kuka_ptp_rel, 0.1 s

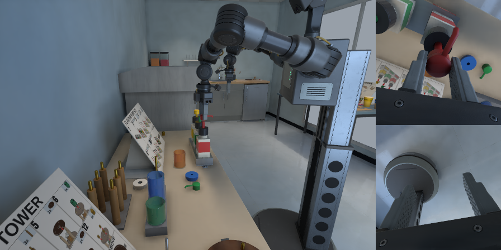R joints 124 44 -121 122 -72 17 156, 452 -311 300, 0 0 -100, 14 -99 0, 64. L joints 112 29 -118 106 -68 14 -161, 519 229 243, 0 0 -100, -56 83 0, 30. Torso joints 804. Base. Camera 331 1155 486, 26 -92 -29, -96 -27 -1

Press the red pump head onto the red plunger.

L: PTP_REL {A1 -0.43, A2 0.00, A3 -0.11, A4 -0.03, A5 0.22, A6 -0.44, A7 -0.01}
L: GRIP(21.0)
